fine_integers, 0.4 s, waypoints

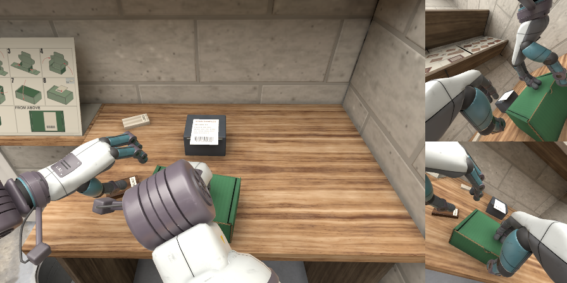R 548 -37 907, 10 1 -100, 99 5 10, 55, tips 21 21 153, 30 96 155, 6 97 154. L 583 115 951, 64 -19 -74, -64 40 -65, 52, tips 21 -21 153, 29 -94 155, 6 -94 154. Base. Camera 236 -166 1379, 73 20 -65, 25 -97 -1
54840,-3651,90709,21204,22304,1182,5489,2135,2122,15305,3008,9576,15455,631,9726,15420,58345,11485,95096,-13115,21917,-7196,5186,2122,-2149,15321,2946,-9396,15499,568,-9353,15438,0,0,0

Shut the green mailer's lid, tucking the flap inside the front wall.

54878,-3721,91999,21261,22342,1023,5296,2161,2139,15304,2911,9387,15458,515,9421,15418,58475,11471,95110,-13114,21915,-7197,5054,2058,-2234,15315,2950,-9382,15500,573,-9345,15433,7,18,-1
